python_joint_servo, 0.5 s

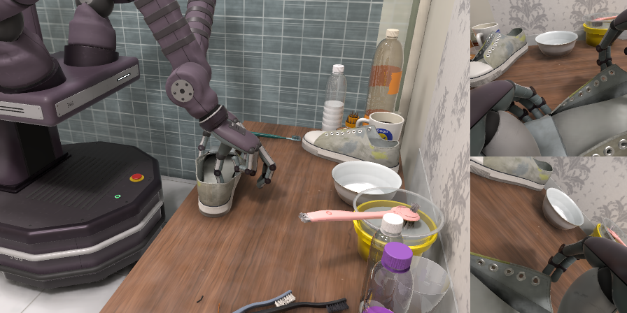R joints -14 52 -20 103 -6 -10 -8, 660 -210 56, 1 -5 -100, 97 23 0, 74, tips 15 -2 139, 23 87 141, 7 86 140, -9 32 70, -22 32 63. L joints 7 64 31 110 37 -45 -26, 568 -68 34, 12 -49 -87, -97 -23 0, 96, tips 15 13 140, 21 -99 141, 4 -97 141, -13 -92 136, -28 -96 121. Torso joints 228. Camera 879 -965 521, -26 85 -46, 96 29 0
right.servo_j([-0.249, 0.907, -0.348, 1.805, -0.097, -0.173, -0.142])
right.gripper.move(0.074)
right.move_thumb(0.015, -0.002, 0.139)
right.move_index(0.023, 0.087, 0.141)
right.move_middle(0.007, 0.086, 0.140)
right.move_ring(-0.009, 0.032, 0.070)
right.move_little(-0.022, 0.032, 0.063)
left.servo_j([0.114, 1.116, 0.533, 1.921, 0.640, -0.778, -0.460])
left.gripper.move(0.096)
left.move_thumb(0.015, 0.013, 0.140)
left.move_index(0.021, -0.099, 0.141)
left.move_middle(0.004, -0.097, 0.141)
left.move_ring(-0.013, -0.092, 0.136)
left.move_little(-0.028, -0.096, 0.121)
torso.move(0.228)

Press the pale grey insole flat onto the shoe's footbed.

right.servo_j([-0.248, 0.943, -0.349, 1.780, -0.091, -0.172, -0.137])
right.move_thumb(0.016, -0.002, 0.139)
right.move_index(0.024, 0.087, 0.140)
right.move_middle(0.006, 0.087, 0.140)
right.move_ring(-0.009, 0.032, 0.069)
left.servo_j([0.113, 1.116, 0.531, 1.918, 0.644, -0.771, -0.464])
left.gripper.move(0.082)
left.move_thumb(0.015, 0.000, 0.142)
left.move_index(0.020, -0.090, 0.141)
left.move_middle(0.005, -0.093, 0.141)
left.move_ring(-0.013, -0.091, 0.136)
